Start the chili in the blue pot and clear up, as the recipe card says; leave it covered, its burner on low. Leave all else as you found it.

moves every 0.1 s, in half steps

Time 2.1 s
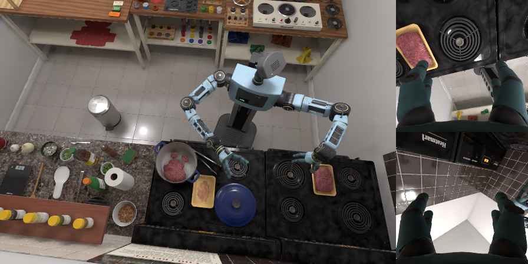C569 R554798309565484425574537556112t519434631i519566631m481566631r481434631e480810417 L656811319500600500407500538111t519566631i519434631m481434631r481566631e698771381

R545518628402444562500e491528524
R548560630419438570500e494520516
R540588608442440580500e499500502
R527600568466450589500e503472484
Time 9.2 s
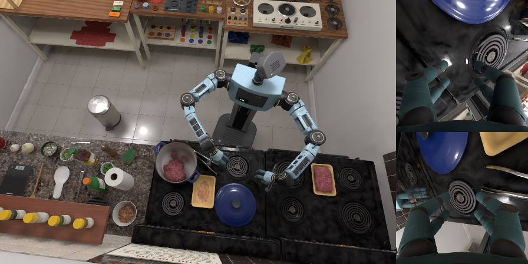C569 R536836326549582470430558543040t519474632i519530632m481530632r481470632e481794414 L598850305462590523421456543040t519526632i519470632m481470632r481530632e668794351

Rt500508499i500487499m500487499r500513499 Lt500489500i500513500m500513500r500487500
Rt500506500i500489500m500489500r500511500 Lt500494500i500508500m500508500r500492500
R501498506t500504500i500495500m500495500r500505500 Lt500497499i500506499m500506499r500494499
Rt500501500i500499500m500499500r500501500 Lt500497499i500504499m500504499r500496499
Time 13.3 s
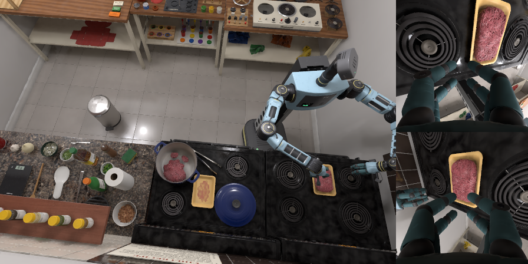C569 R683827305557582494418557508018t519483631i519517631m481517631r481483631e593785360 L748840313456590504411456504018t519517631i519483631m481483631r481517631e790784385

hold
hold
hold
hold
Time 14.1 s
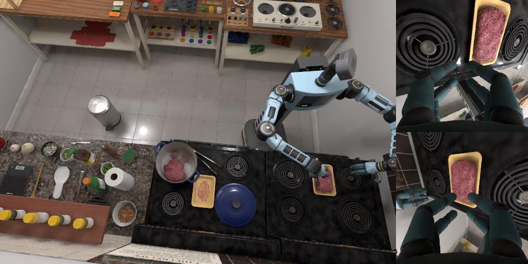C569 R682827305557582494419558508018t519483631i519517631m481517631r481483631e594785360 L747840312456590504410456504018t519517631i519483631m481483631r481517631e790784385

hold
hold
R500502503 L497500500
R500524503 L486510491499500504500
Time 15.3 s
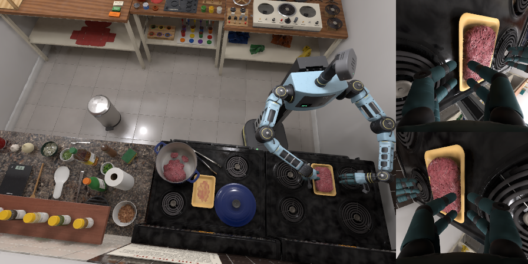C569 R683853305558582494419558508018t519483631i519517631m481517631r481483631e596796360 L733853300443582506418443508018t519517631i519483631m481483631r481517631e774794372

hold
hold
hold
hold
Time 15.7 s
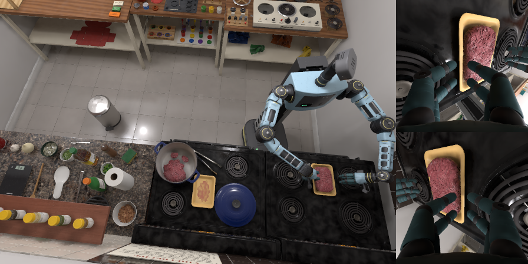C569 R683853304557582494419558508018t519483631i519517631m481517631r481483631e596796360 L733853300443582506418443508018t519517631i519483631m481483631r481517631e774794372

R505508504 L493508505
R513520503502500501500 L486520507
R523538503 L478536508
R530546501 L474546507
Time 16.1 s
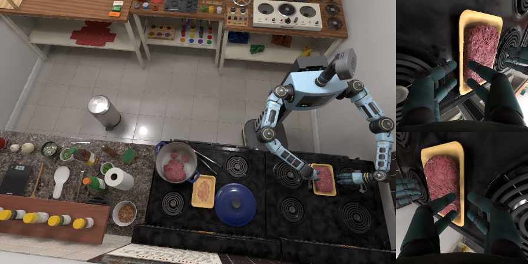C569 R685856305557582495418557508018t519483631i519517631m481517631r481483631e598798359 L731856300443582506418443508018t519517631i519483631m481483631r481517631e774796372

R530546501499500502500 L472546506
R524538502 L474540507
R519526502 L479528506
R513520503t500505500i500496500m500496500r500505500 L484520507t500495500i500504500m500504500r500496500
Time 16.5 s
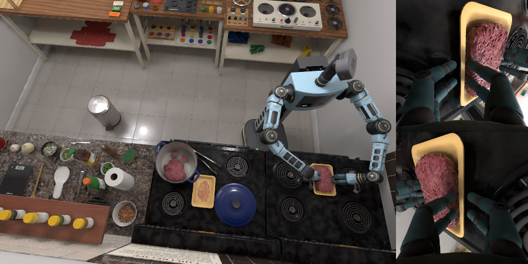C569 R690864304557582495418557508018t519483631i519517631m481517631r481483631e603801358 L726864301443582506418443508018t519517631i519483631m481483631r481517631e771799371

R509512502 L491510505
R504508501t500505500i500495500m500495500 L493508505t500495500
R500506500t500504500i500495500m500495500r500504500 L496506502t500496500i500504500m500504500r500497500
R499506502t500499500i500495500m500496500r500504500 L497508503t500501501i500504501m500504501r500497501
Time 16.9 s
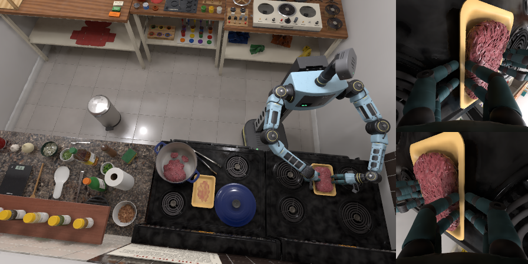C569 R691865304557582495418557508007t519489631i519511631m481512631r481488631e605802358 L726865301443582505419442508007t519511631i519488631m481488631r481512630e771800371

R499506502i500495500m500495500r500499500 L499506502t500501500i500504500m500504500r500497501
Ri500500501m500495500 L499506502i500504500m500504500r500502501
Ri500499500m500499500r500501500 Li500505500m500505500
Rt500508497i500488494m500489494r500513495 Lt500499499i500501499m500501499r500498499
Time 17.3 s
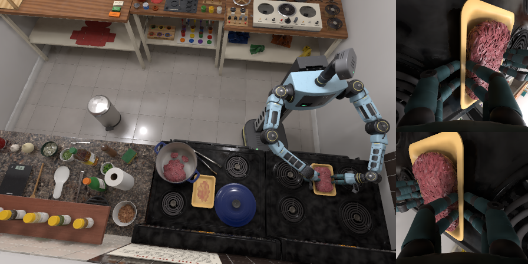C569 R691865304557582495418557508006t519487631i519510631m481509631r481487631e605802358 L726865301443582506419442508006t519513631i519491631m481491631r481513631e770800371

Rt500515493i500477487m500479487r500525488 Lt500491497i500512494m500512494r500485494
Rt500520490i500471481m500471481r500531481 Lt500483493i500522487m500522487r500474487
Rm500472482r500530482 Lt500479489i500529481m500529481r500468481
Li500528482m500528482
R499494502 L500494503t500481490r500470482
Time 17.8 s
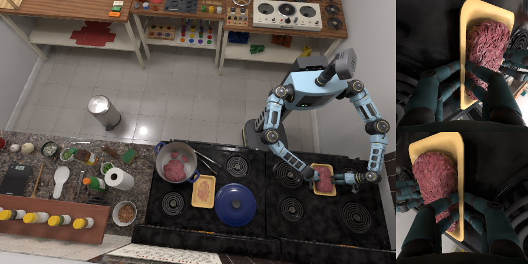C569 R691865304557582495418557508002t519489629i519508630m481508630r481489630e605802358 L725865301443582506419442508002t519510630i519492630m481492630r481510630e770800371

R499484502 L500484503498500499500
R501464498497500500500 L504464501496498499500
R505442494492498501500 L508440499490496500500
R513418487482494500500 L517416496482494500500
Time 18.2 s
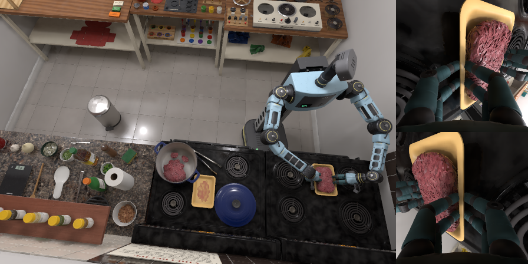C569 R692861303557582494418557507002t519490629i519508630m481508630r481490630e604800358 L726861300443582504418443508002t519510630i519492630m481492630r481510630e774798372

R519404480474492500500 L523402491474492500500
R526394472469490500500e510448490 L528392484469490500500e551450532
R528392466466488500500 L531388481466488500500
R528390466466488500500 L531388481466488500500
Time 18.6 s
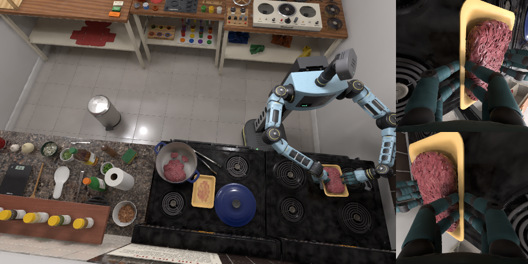C569 R696844298557580483418557492002t519490629i519508630m481508630r481490630e605792356 L730844297443581487418444513002t519510630i519492630m481492630r481510630e783790378

R528390466466488500500 L531388484464488499500
R527390468464490499500 L530390483464488499500
R527392468466490500500 L530392483466490500500
R522408474472492500500 L524410486472492500500
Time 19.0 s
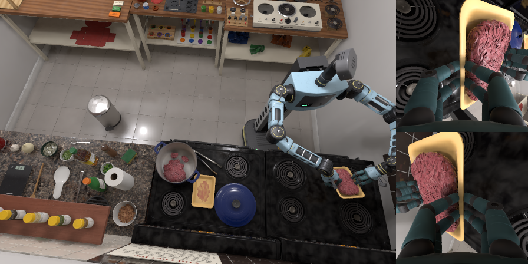C569 R701826292559576471419553475002t519490629i519508630m481508630r481490630e608784355 L735825293445576466417448519002t519510630i519492630m481492630r481510630e790784385

R517430480477494499500 L519430490479492501500
R506460489 L509460495487496500500
R500480497493498499500
hold
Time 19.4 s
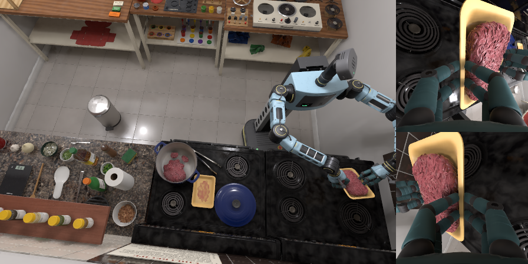C569 R704817289560573466420550467002t519490629i519508630m481508630r481490630e610781355 L738817291445572458416449521002t519510630i519492630m481492630r481510630e793782388

hold
L499496504
hold
hold
B500499499
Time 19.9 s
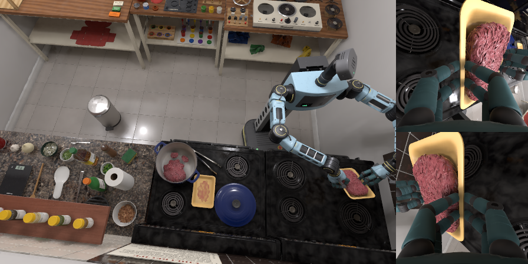C569 R704817289560572466420550467002t519490629i519508630m481508630r481490630e610781355 L738816291445572458417449521002t519510630i519492630m481492630r481510630e793782388

B499497498
B499496497
B499496497
R495498503 B499495496
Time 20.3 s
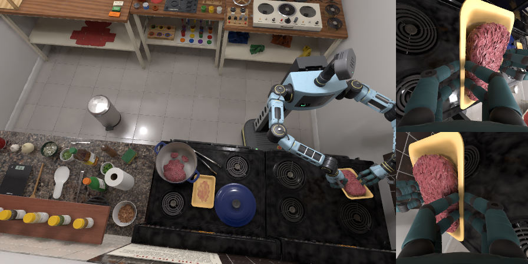C569 R701817289560572465420551468002t519490629i519508630m481508630r481490630e608781356 L735816291445572458417449522002t519510630i519492630m481492630r481510630e791782387

B498494496
B498493495
B498492494
B498491494
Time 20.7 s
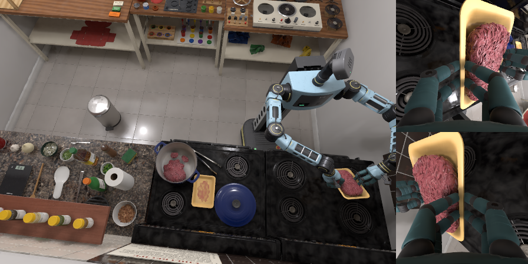C569 R696817289559572464419550469002t519490629i519508630m481508630r481490630e604781357 L730817291444572459417449523002t519510630i519492630m481492630r481510630e787782386

B497491494
B497491493
B497490492
B498490492
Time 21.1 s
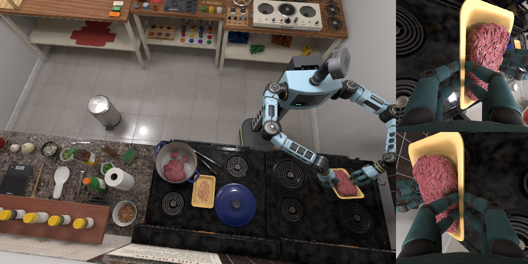C569 R689817290558572463419550471002t519490629i519508630m481508630r481490630e598781360 L723817291443572460418449525002t519510630i519492630m481492630r481510630e782782385

B497489492
B497489492
B497489492
L498496506 B497489492
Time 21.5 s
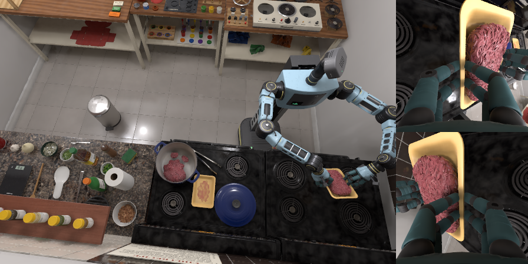C569 R680817290558572462418551473002t519490629i519508630m481508630r481490630e592781362 L714817290443572461418449527002t519510630i519492630m481492630r481510630e776782383

B497489492
B497489492
B497490492
B497490493
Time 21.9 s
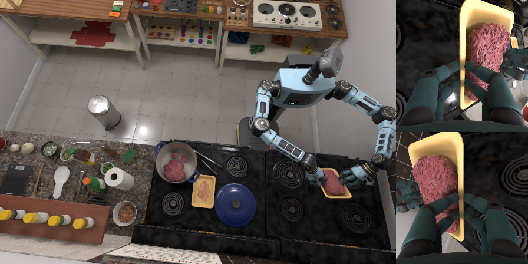C569 R672817291557572461418551474002t519490629i519508630m481508630r481490630e586781365 L707817291442572463419449529002t519510630i519492630m481492630r481510630e770782382

B498491493
B498491493
B498491493
B498492494
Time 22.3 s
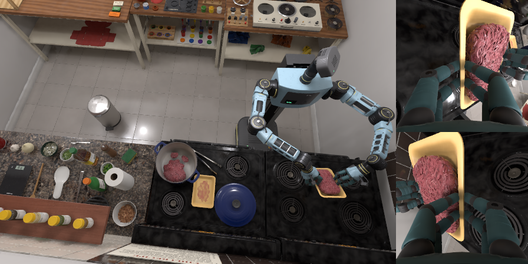C569 R666817292556572459417550476002t519490629i519508630m481508630r481490630e580781368 L700817291441572464419449530002t519510630i519492630m481492630r481510630e765782381

B498493495
B498494496
B498494496
B499495497
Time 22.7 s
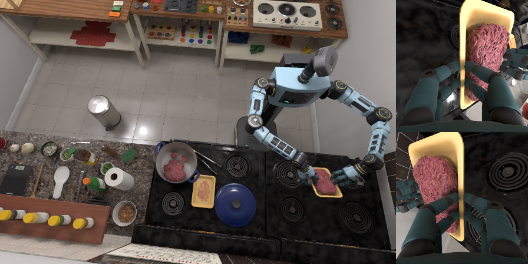C569 R662817293555572459417551477002t519490629i519508630m481508630r481490630e577781370 L696817291441572465420449531002t519510630i519492630m481492630r481510630e762782380

B499496497
hold
B500499498
hold
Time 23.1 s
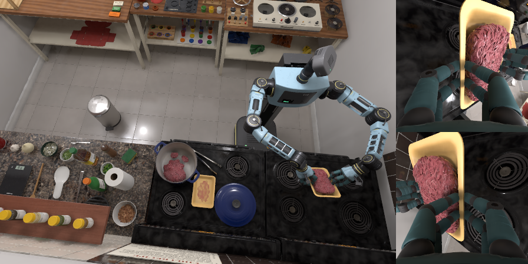C569 R659817293555572458417551478002t519490629i519508630m481508630r481490630e575781371 L693817291440572465420449532002t519510630i519492630m481492630r481510630e760782380

B500499499
B499498499
B499497498
B499496497
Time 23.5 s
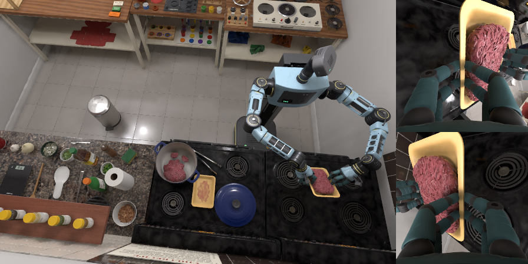C569 R658817293555572458417550478002t519490629i519508630m481508630r481490630e574781371 L692817291440572465420449532002t519510630i519492630m481492630r481510630e759782380

B499495497
B498494496
B498493495
B498492494
